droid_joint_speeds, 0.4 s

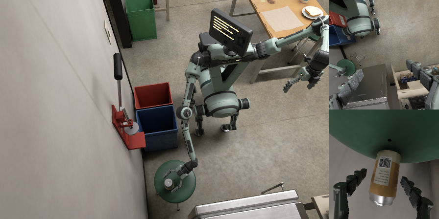R joints 65 26 -113 36 -147 60 -60, 721 -521 520, 35 -78 -52, 91 41 1, 98. L joints 158 35 -129 86 -40 103 -143, 467 215 1115, 0 0 -100, 0 100 0, 116. Torso joints 240. Camera 1014 -516 2095, -49 3 -87, 15 99 -5

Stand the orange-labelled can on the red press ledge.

[-0.01, -0.01, 0.01, -0.04, 0.00, -0.02, -0.01, 0.50, 0.00, 0.00, 0.00, 0.00, 0.00, 0.00, 0.00, 0.00, 0.000]
